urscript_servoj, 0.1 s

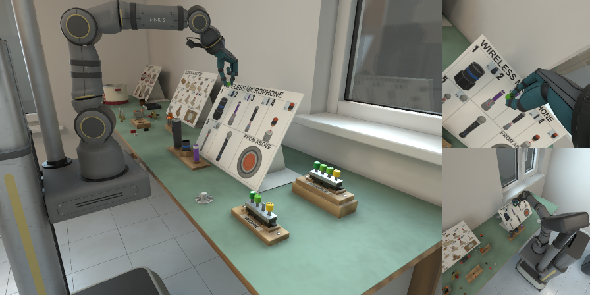R joints 19 -7 -3 99 19 52 -31, 467 -100 280, 5 1 -100, 100 4 5, 4, tips 13 28 105, 13 52 106, 5 37 57. Torso joints 435. Base. Camera -59 -885 379, 50 80 -33, 84 -54 -1
servoj([0.3270, -0.1148, -0.0501, 1.7222, 0.3310, 0.9102, -0.5331])
rq_move(242)
set_thumb([0.013, 0.028, 0.105])
set_index([0.013, 0.052, 0.106])
set_middle([0.005, 0.037, 0.057])
set_torso([0.435])
set_base([0.000, 0.000, 0.0000])

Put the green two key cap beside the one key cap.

servoj([0.4234, 0.0007, -0.2009, 1.5982, 0.4672, 1.0080, -0.7872])
rq_move(255)
set_thumb([0.014, 0.033, 0.104])
set_index([0.013, 0.048, 0.105])
